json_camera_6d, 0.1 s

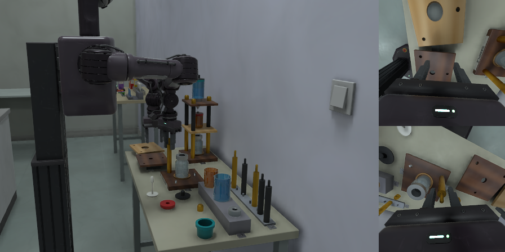R -88 89 1582, -1 97 23, -67 -18 72, 32. L -176 72 1795, -1 97 23, 96 -5 27, 61. Base. Camera 602, 1 -97 -23
{"right": {"position": [-0.088, 0.089, 1.582], "rotation": [-0.738, 0.146, -0.659, -0.675, -0.178, 0.716], "gripper": 0.032}, "left": {"position": [-0.176, 0.072, 1.795], "rotation": [-0.271, -0.229, 0.935, 0.962, -0.053, 0.267], "gripper": 0.061}, "base": [0.000, 0.000, 0.000]}

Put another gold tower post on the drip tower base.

{"right": {"position": [-0.086, 0.053, 1.572], "rotation": [-0.737, 0.153, -0.659, -0.676, -0.177, 0.715], "gripper": 0.044}, "left": {"position": [-0.176, 0.072, 1.795], "rotation": [-0.272, -0.229, 0.935, 0.962, -0.053, 0.267], "gripper": 0.061}, "base": [0.000, 0.000, 0.000]}
